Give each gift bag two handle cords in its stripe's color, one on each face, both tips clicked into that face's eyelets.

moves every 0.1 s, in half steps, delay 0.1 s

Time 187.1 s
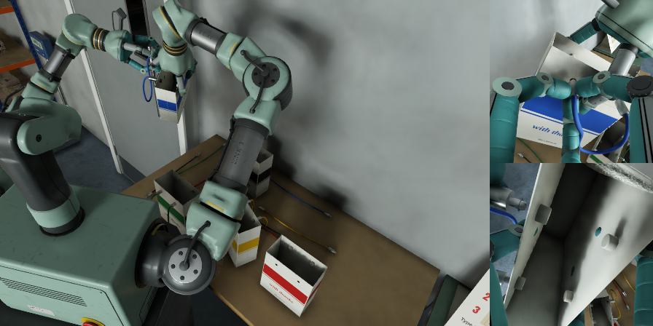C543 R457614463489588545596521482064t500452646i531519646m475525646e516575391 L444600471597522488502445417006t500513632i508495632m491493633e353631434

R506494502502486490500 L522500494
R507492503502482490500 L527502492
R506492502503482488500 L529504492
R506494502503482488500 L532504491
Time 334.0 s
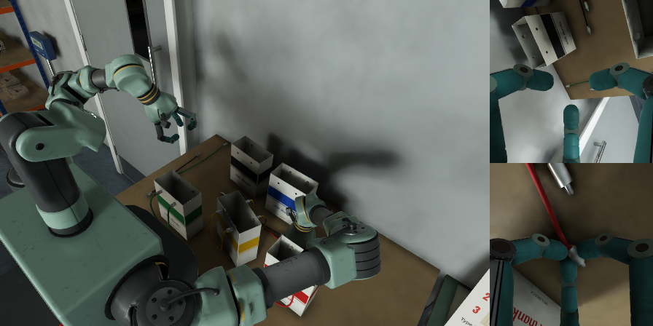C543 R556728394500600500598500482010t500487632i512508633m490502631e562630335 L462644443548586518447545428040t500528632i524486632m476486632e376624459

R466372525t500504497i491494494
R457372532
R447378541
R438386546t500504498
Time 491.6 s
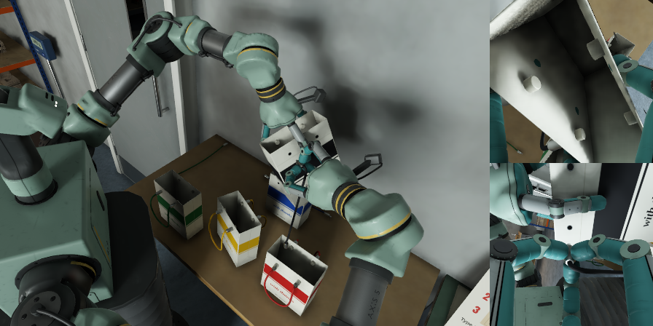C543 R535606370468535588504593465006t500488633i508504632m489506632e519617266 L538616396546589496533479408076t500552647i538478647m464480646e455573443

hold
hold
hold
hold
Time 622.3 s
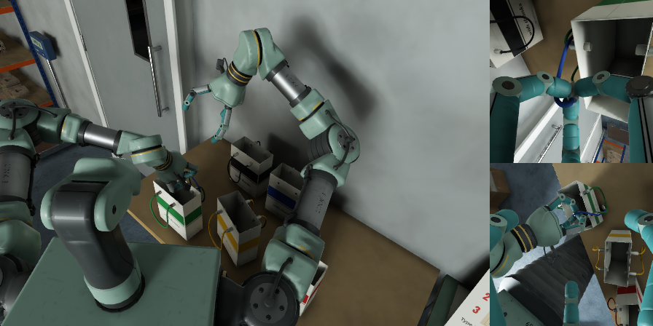C543 R485623427455589508589546491120t500432646i559535647m441534647e557607383 L464675425527585545472551419007t500512632i508496632m490494632e380608394

R616586523515456474500 L560458500
R616586523513456473500 L566456501
R614586522510454474500 L565454500
R614586522509454473500 L558456500498498495500
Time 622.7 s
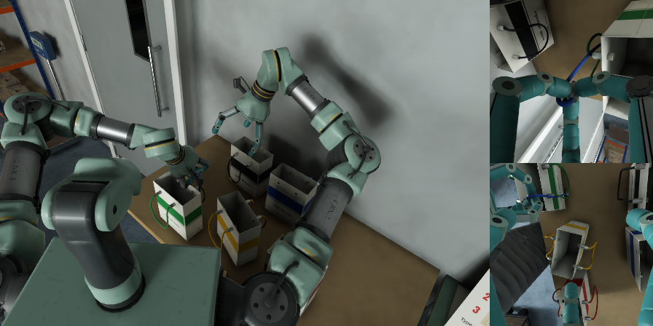C543 R506638431467594506593531519123t500431647i560535646m440534647e567610378 L473669425527585545472551419007t500512632i508496632m490494632e389604395

R614584522508454475500e524522488 L546458499496492490500
R611584523508454475500 L529456499487484480500
R611586523505452476500 L515452500480474468500
R610586522503452475500 L506442500469464455500
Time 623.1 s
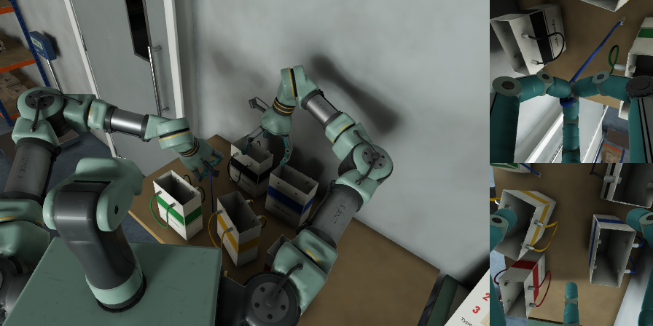C543 R527654436480598503588517545123t500431647i560535646m440534647e573613375 L483662425530585543477550417007t500512632i508496632m490494632e396601396

R610584522502454475500 L503432499460454445500
R598574518501458477500 L504422500451448439500
R587564515501464481500 L504418500443446438500
R561544509499472487500 L506418500438448439500
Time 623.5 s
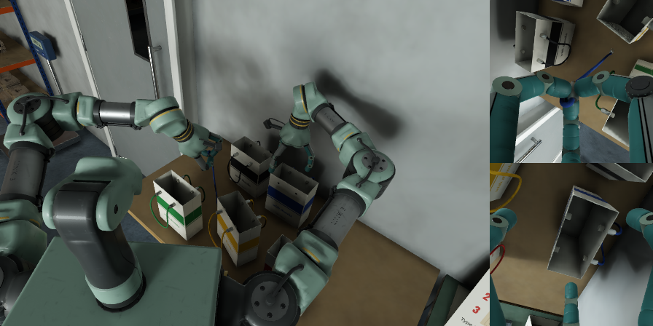C543 R546669440494600500574504568123t500431647i560535646m440534647e575617373 L485651425545583534512532406007t500512632i508496632m490494632e388606396

R538528507499482491500 L507418499435448442500
R516510502 L507418499432450445500
R504502500 L505418498428452448500
L504418500424456448500
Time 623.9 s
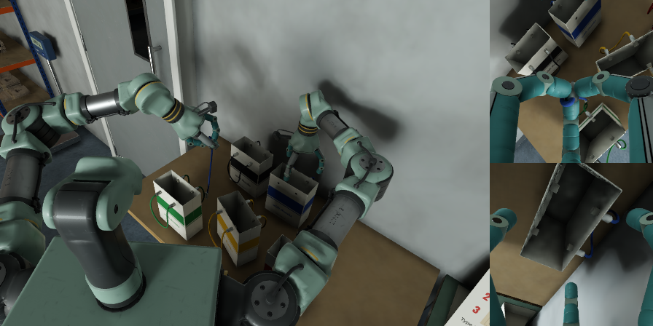C543 R555676442500600499564501577123t500431647i560535646m440534647e575618374 L487637425564574521545486412007t500512632i508496632m490494632e383613396

L505418498421458451500
L507418499418462452500
L507418499417466456500
L507422499417470460500
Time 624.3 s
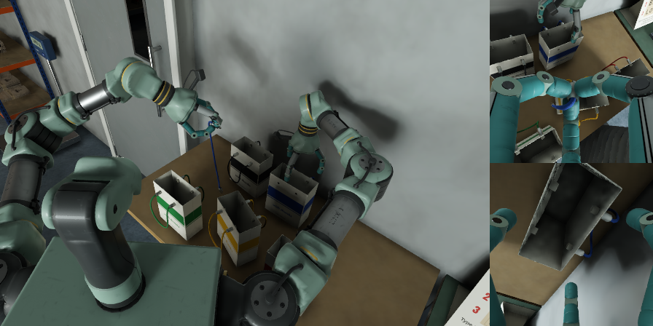C543 R556676442500600499564500577123t500431647i560535646m440534647e575618374 L489623425580559508553436445007t500512632i508496632m490494632e382619397

L503428499422474464500
L486440498434480471500
L464452498447486477500
L433468501465492486500
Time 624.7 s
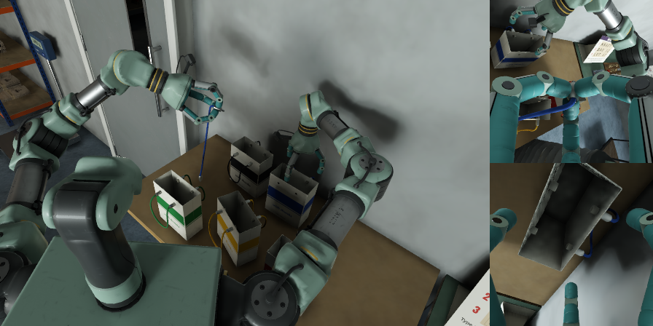C543 R556676442500600499564500577123t500431647i560535646m440534647e575618374 L490610425591541499541409490007t500512632i508496632m490493632e384624398

L407482501480496492500
L384490503
L374494501
L372496502e427516466
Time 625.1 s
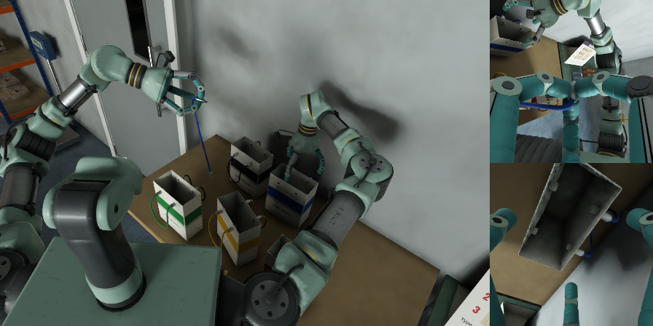C543 R556676442500600499564500577123t500431647i560535646m440534647e575618374 L476606426594535496535407507007t500512632i508496632m490493632e374627395

L376498502
L389498503
L407498501
L434496499
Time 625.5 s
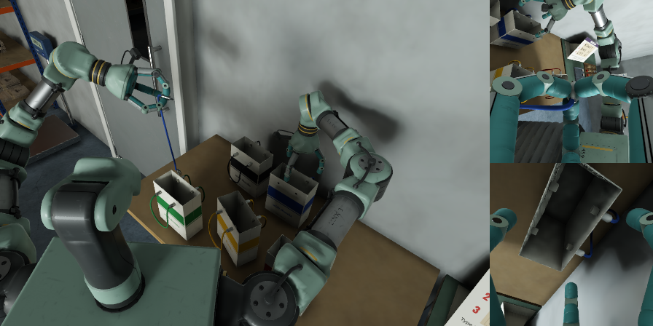C543 R555676442500600499564500577123t500431647i560535646m440534647e575619374 L455606427594534496535406507007t500512632i508496632m490493632e362629388

L460498499
L481498499
L494498498
hold
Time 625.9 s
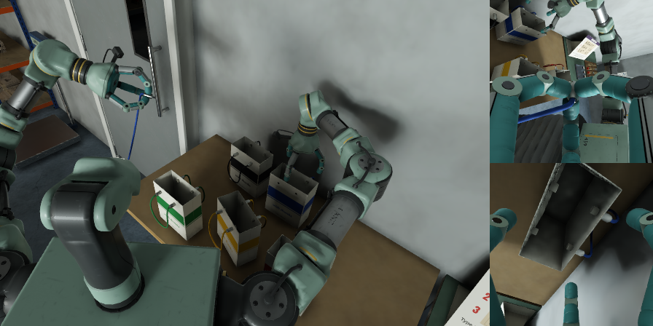C543 R555676442500600499564500577123t500431647i560535646m440534647e575619374 L446606427594534496535406507007t500512632i508496632m490493632e357629385

hold
hold
hold
R497496497 L500496494
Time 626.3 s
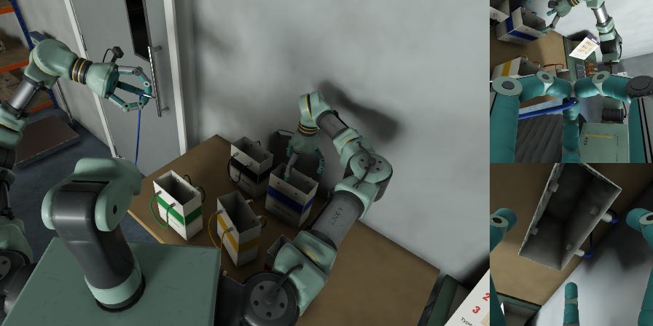C543 R556676442500600499564500577123t500431647i560535646m440534647e575619374 L446606428594535496535407507007t500512632i508496632m490493632e357629385

hold
hold
hold
hold
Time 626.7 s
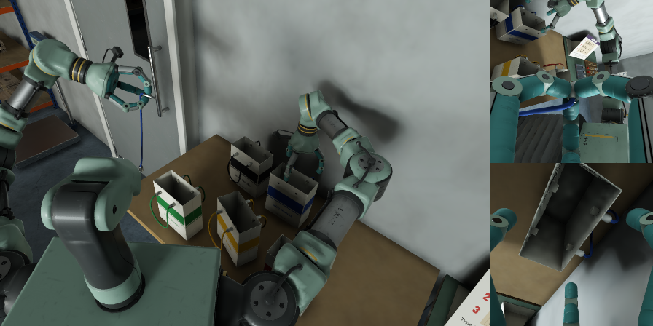C543 R555676442500600499564500577123t500431647i560535646m440534647e575619374 L446606427594535496535407507007t500512632i508496632m490493632e357629385

hold
hold
hold
hold
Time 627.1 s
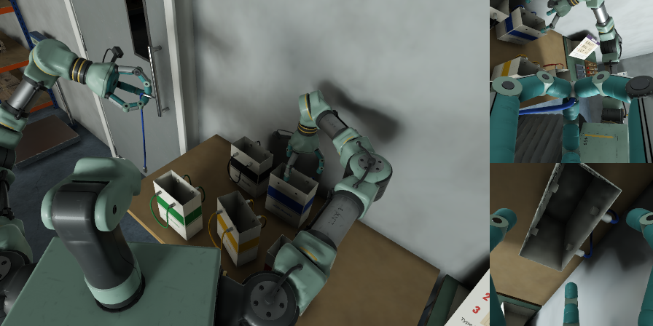C543 R555676442500600499564500577123t500431647i560535646m440534647e575618374 L446606427594535496535407507007t500512632i508496632m490493632e357629385

hold
hold
hold
hold
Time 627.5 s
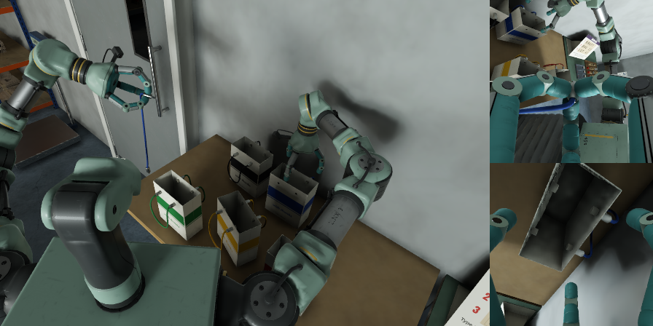C543 R555676442500600499564500577123t500431647i560535646m440534647e575618374 L446606427594535496535407507007t500512632i508496632m490493632e357629385

hold
hold
hold
hold
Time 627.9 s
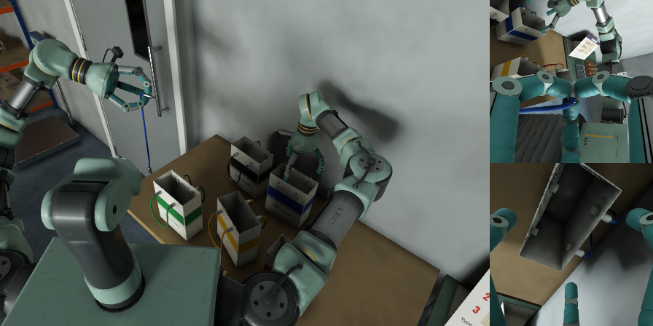C543 R555676442500600499564500577123t500431647i560535646m440534647e575619374 L446606427594535496535407507007t500512632i508496632m490493632e357629385

hold
hold
hold
hold
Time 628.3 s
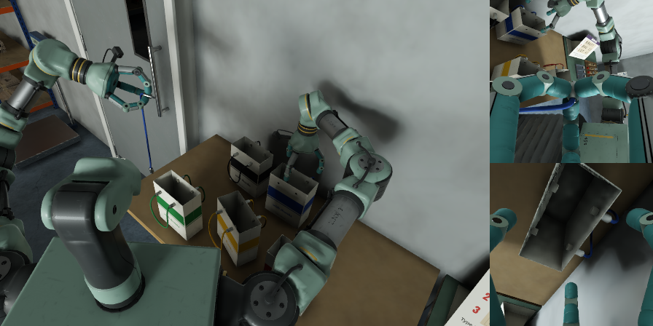C543 R555676442500600499564500577123t500431647i560535646m440534647e575619374 L446606427594535496535407507007t500512632i508496632m490493632e357629385

hold
hold
hold
hold
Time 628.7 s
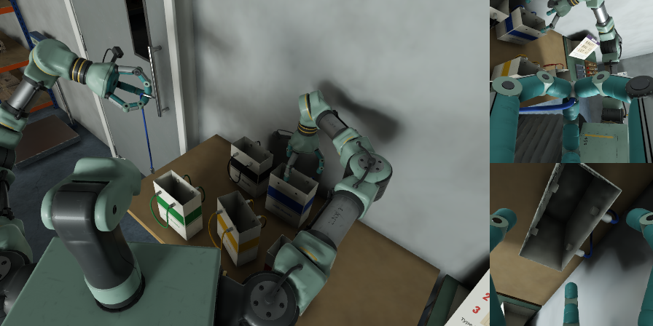C543 R555676442500600499564500577123t500431647i560535646m440534647e575619374 L446606427594535496535407507007t500512632i508496632m490493632e357629385

hold
hold
hold
hold
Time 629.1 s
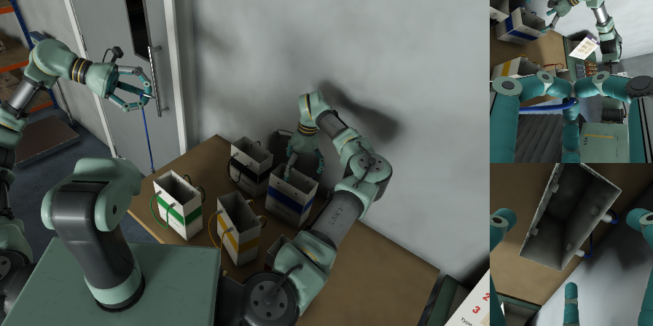C543 R555676442500600499564500577123t500431647i560535646m440534647e575619374 L446606427594535496535407507007t500512632i508496632m490493632e357629385

hold
hold
hold
hold
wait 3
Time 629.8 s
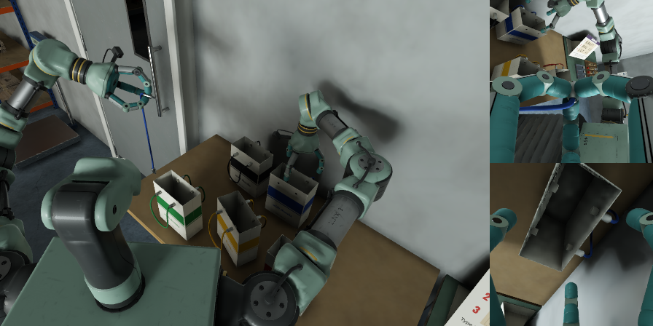C543 R555676442500600499564500577123t500431647i560535646m440534647e575619374 L446606427594535496535407507007t500512632i508496632m490493632e357629385

hold
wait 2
Li477512477m522514478
hold
hold
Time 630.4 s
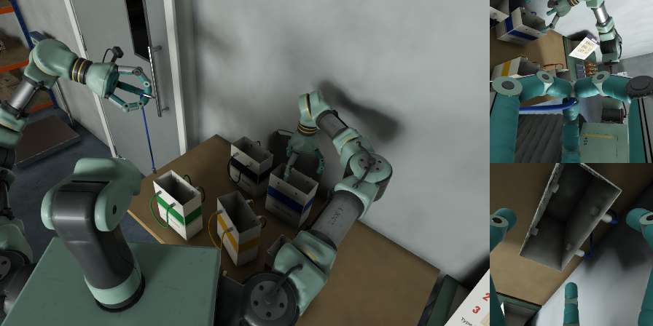C543 R555676442500600499564500577123t500431647i560535646m440534647e575619374 L446606427594535496535407507007t500512632i508496632m490493632e357629385

hold
hold
hold
hold
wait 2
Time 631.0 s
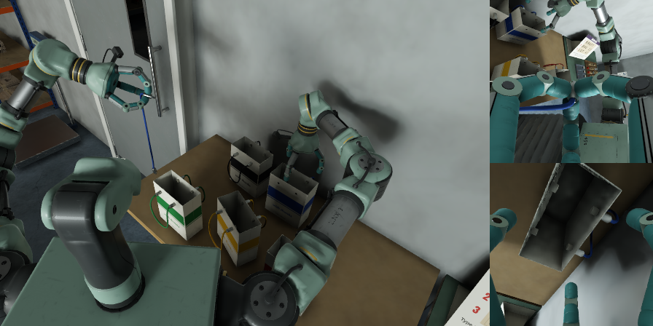C543 R555676442500600499564500577123t500431647i560535646m440534647e575619374 L446606427594535496535407507007t500512632i508496632m490493632e357629385

hold
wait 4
R500504496
R500512496
R500526494
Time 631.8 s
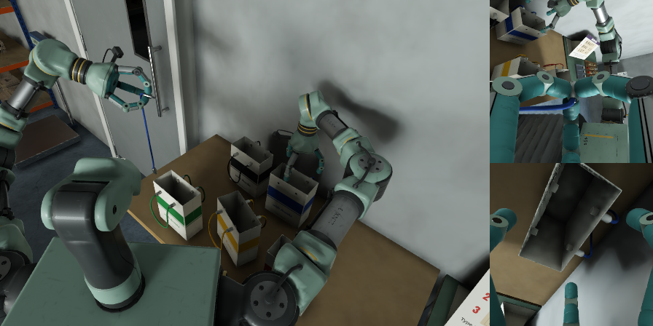C543 R555676442500600500564500577123t500431647i560535646m440534647e575619374 L446606427594535496535407507007t500512632i508496632m490494632e357629385

R501538496500498500500
R501556496
R500570496t500507500i496498500m503498500
R500582496i495497500m504498500
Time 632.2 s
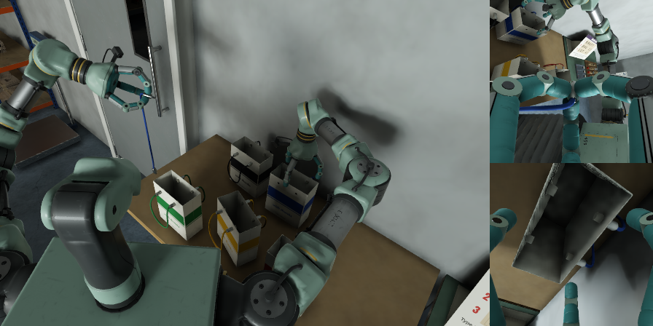C543 R556684442500600499563500577122t500431647i560535646m440534647e576622374 L446606427594535496535407507007t500512632i508496632m490494632e357629385

R500582496i495497500m504498500
R499566497t500501500i495497500m504498500
R499544497i495497500m504498500
R499522497t500501500i495497500m504498500
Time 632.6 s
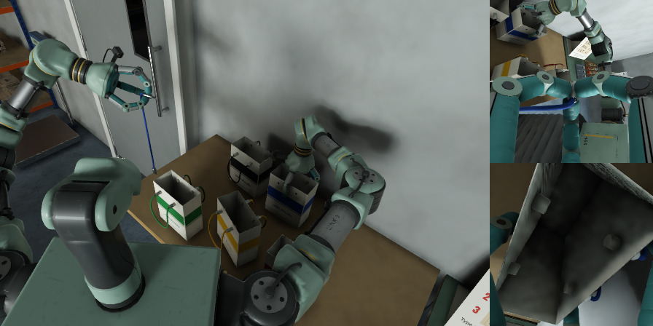C543 R556697442500600499563501577110t500437647i554531646m445532647e576630374 L446606427594535496535407507007t500512632i508496632m490494632e357629385

Rt500502500i495497500m504498500
Rt500503500i495497500m504498500
Rt500504500i495497500m504498500
Rt500504500i495497500m504497500
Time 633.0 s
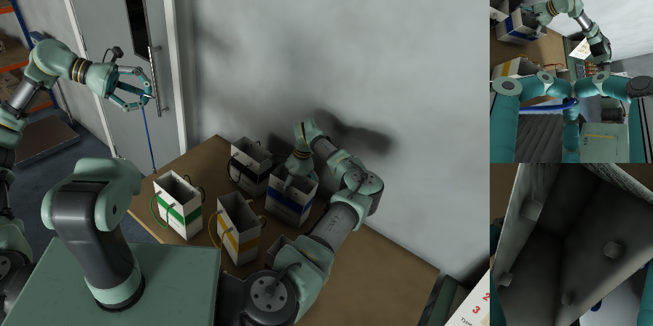C543 R556699442500600499563500577101t500439647i548528646m449530647e576632374 L446606427594535496535407507007t500512632i508496632m490494632e357629385

Rt500499500i500500501m504497500
Ri501500500m504497500
Rm504497500
Rm504497500
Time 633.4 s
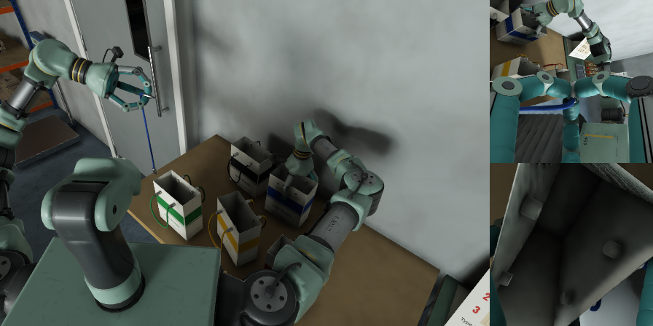C543 R556699442500600499563500577098t500438647i547528647m453528647e576632374 L446606427594535496535407507007t500512632i508496632m490494632e357629385

Rm504497500
Rm504497500
Rt500506500i497498500m502498500
R499494497t500511500i491495500m506496500
R499488497t500515500i486492499m511493499
R499470497i488492499m513491498
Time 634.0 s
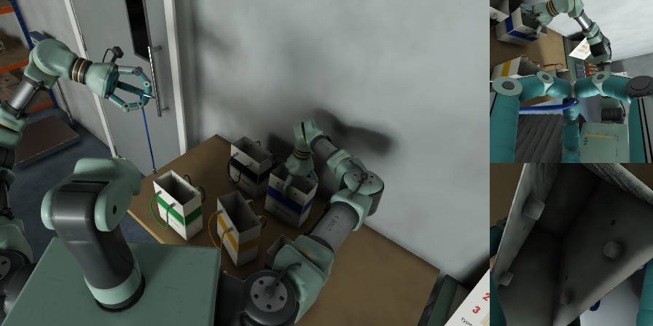C543 R556699442500600499563500577091t500441646i544527646m457526647e576632374 L446606427594535496535407507007t500512632i508496632m490494632e357629385

R499446497t500515500i490491499m513489498
R499412497t500515499i493491499m508490498
R497384497i496492499m505491499
R497362497t500513499i497492499m504491499
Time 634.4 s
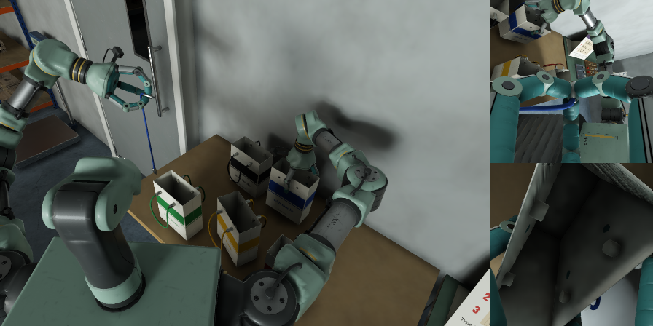C543 R556690442500600499563500577079t500444647i537524646m465523646e576628374 L446606427594535496535407507007t500512632i508496632m490494632e357629385

R497352497e481426505
R497348497
R493348497502502501500
R478348496504508501500
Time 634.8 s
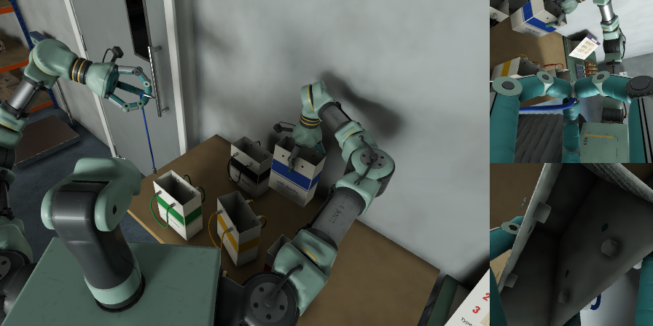C543 R555665442500600500563500577076t500446646i537522646m465522646e575614373 L446606427594535496535407507007t500512632i508496632m490494632e357629385

R455348493507518503500
R422348490512530507500t500511499i497493499m503492499
R390354488518540509500
R367374488520548515500
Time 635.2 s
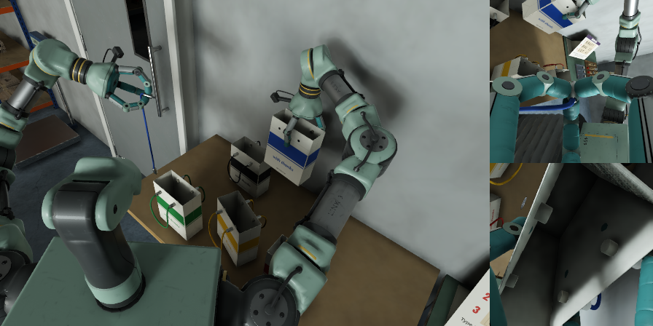C543 R547639441498600505572498569075t500447646i537521646m465521646e570600373 L446606427594535496535407507007t500512632i508496632m490494632e357629385

R355400485521552517500
R351436485520554519500e465502523
R353464486520554521500 L501498498
R353486486520554525500
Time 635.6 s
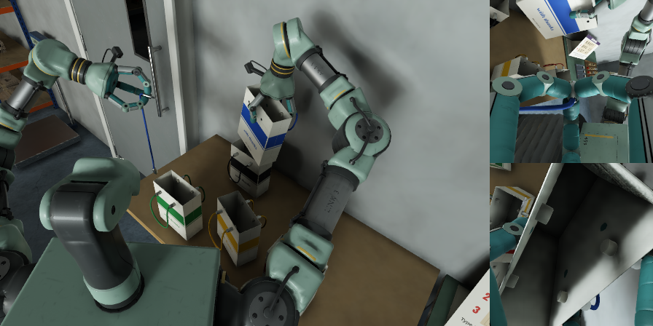C543 R522623440492598519590498544074t500448646i537521646m465520646e564592373 L445606427594535496535407507007t500512632i508496632m490494632e357629385

R354494487519554527500
R355496485519552529500 L501498496
R357494486517548528500
R365488487513540527500e427524542
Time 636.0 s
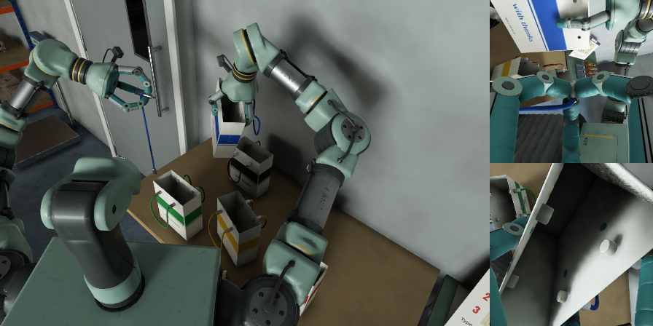C543 R496622439486593534598510515074t500448646i537521646m465520646e557597380 L446606427594535496535407507007t500512632i508496632m490494632e357629385

R379482490511532522500
R402472493507520516500
R420466496503512508500
R441464498
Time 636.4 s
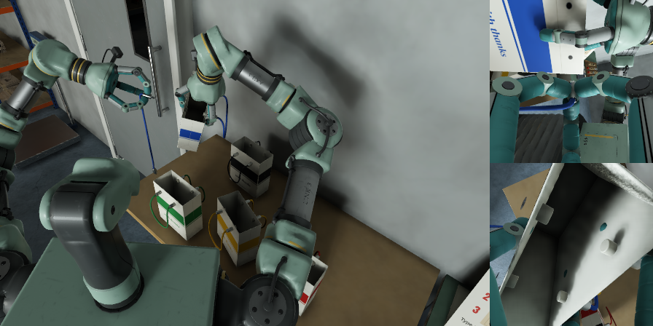C543 R476619438482589542598521498074t500448646i537521646m464520646e544599386 L445606427594534496535406507007t500512632i508496632m490494632e357629385

R458470496
R477480497 Li478513478m523513478
hold
R499494497
